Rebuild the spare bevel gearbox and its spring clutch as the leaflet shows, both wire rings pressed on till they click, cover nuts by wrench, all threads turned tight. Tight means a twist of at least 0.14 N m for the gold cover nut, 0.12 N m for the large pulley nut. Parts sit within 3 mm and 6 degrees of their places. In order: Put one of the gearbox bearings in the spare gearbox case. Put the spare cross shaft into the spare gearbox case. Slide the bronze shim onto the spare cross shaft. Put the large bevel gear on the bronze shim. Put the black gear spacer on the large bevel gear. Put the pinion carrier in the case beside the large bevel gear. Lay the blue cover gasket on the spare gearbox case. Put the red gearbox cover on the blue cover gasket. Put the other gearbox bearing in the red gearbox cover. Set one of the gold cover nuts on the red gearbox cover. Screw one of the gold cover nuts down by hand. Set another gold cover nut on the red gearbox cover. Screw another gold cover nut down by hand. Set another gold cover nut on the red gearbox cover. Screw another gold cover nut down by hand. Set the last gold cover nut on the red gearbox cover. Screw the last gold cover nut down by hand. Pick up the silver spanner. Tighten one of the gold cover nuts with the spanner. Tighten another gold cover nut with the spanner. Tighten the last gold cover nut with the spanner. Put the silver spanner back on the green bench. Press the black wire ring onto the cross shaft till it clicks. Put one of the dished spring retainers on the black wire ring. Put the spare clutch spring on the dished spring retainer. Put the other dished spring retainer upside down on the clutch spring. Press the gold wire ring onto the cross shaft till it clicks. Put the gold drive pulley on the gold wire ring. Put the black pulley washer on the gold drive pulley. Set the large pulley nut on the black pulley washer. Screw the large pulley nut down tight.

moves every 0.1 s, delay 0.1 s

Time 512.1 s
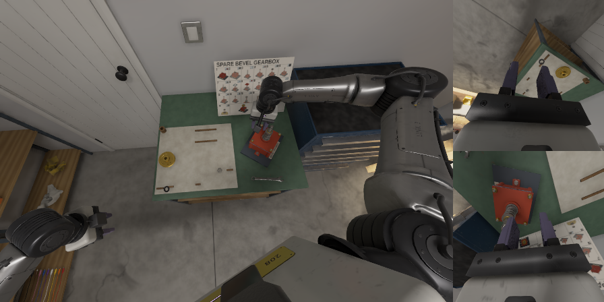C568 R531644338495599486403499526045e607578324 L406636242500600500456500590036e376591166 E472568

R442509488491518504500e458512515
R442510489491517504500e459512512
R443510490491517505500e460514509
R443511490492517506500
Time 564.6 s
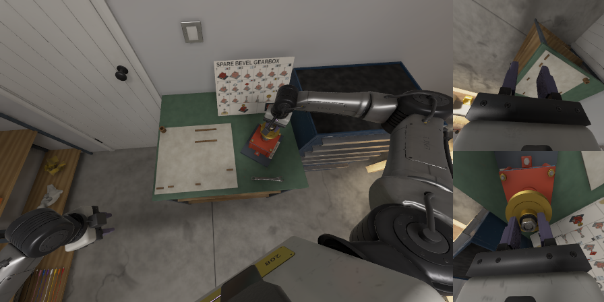C568 R554652343500600500403500524033e626584311 L406636242500600500456500590036e376591166 E472568

R500500500500448500500
R500500501500448500500e499495502
R500500500500451500500
R500500500500468500500
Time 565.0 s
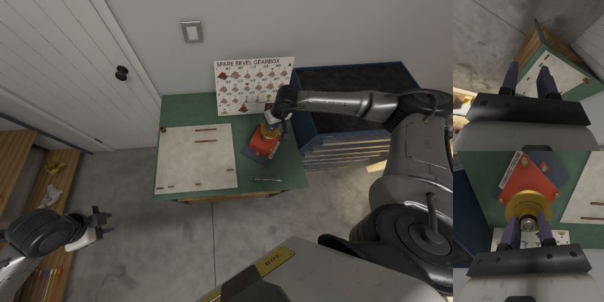C568 R554652343500600500412500452033e626582312 L406636242500600500456500590036e376591166 E472568

hold
R500500500500498500500
R500500500500500500483
hold
hold
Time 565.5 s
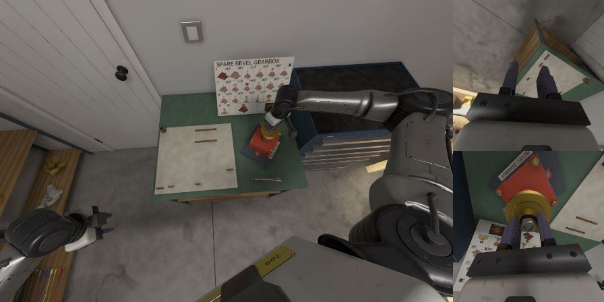C568 R554652343500600500418500442033e626582312 L406636242500600500456500590036e376591166 E472568

hold
hold
hold
hold
R500500500500500500490
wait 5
R500500500500521500500
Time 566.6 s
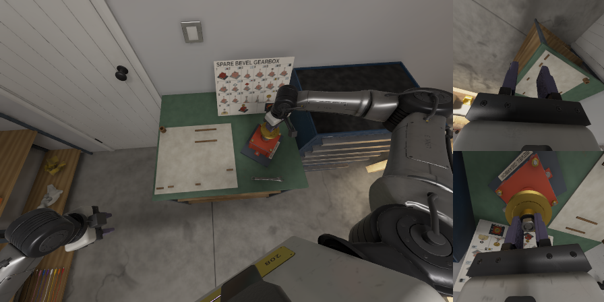C568 R554652343500600500418500443023e626582312 L406636242500600500456500590036e376591166 E472568

R500500500500542500500
R500500500500552500500
R500500500500553500500
R500500500500553500500
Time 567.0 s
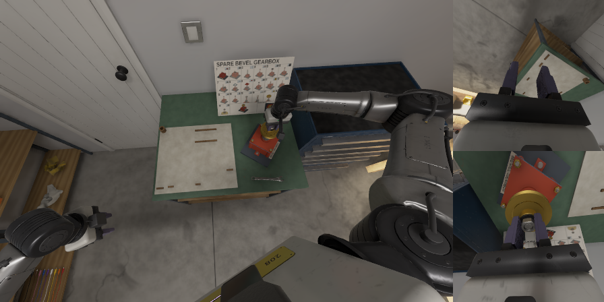C568 R554652343500600500400500506023e626584311 L406636242500600500456500590036e376591166 E472568

R500499500500553500500
R500499500500553500500e500499500
R500499500500552500500
R500499500500553500500
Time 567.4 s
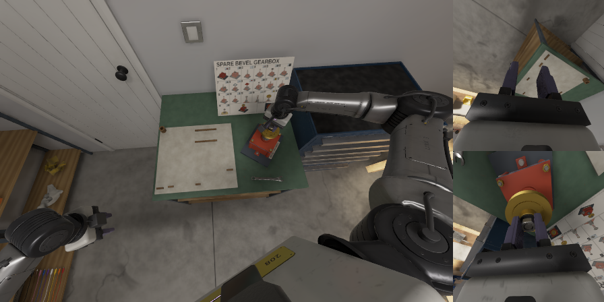C568 R554652343500600500432500573023e626584311 L406636242500600500456500590036e376591166 E472568

R500499500500553500500
R500499500500552500500
R500499500500552500500
R500499500500553500500
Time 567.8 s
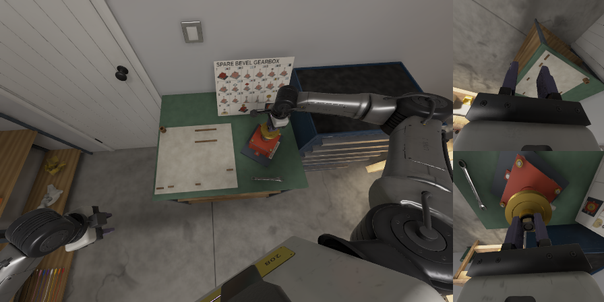C568 R554652343500600500501500600023e627585311 L406636242500600500456500590036e376591166 E472568

R500499500499553500500
R500499500499553500500e499499501
R500499500500553500500
R500499500500553500500
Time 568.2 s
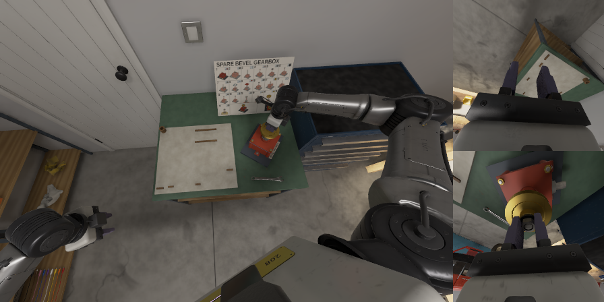C568 R554652343500600500570500571023e626586310 L406636242500600500456500590036e376591166 E472568

R500499500500553500500
R500499500499553500500
R500499500500552500500
R500499500500552500500
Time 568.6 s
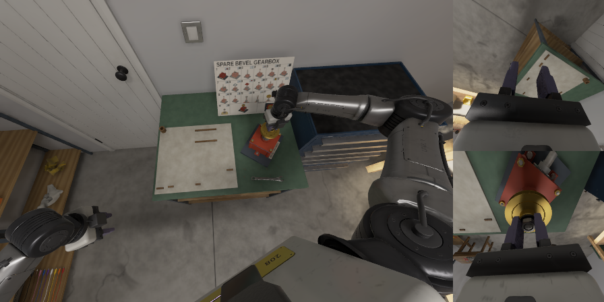C568 R554652343500600500600500504023e627587310 L406636242500600500456500590036e376591166 E472568

R500499500500549500510
R500499500500532500500
hold
hold
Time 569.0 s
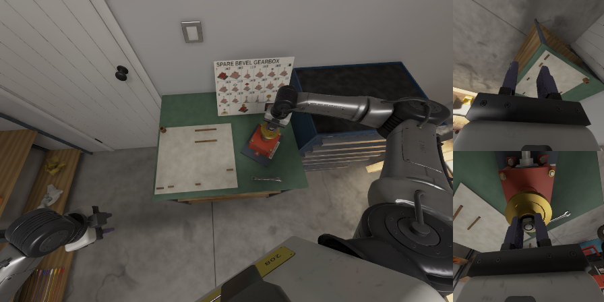C568 R554652343500600500591500458032e627588310 L406636242500600500456500590036e376591166 E472568

R500500500500497500500
R500500500500479500500e500494502
R500500500499459500500
R500499500500449500500
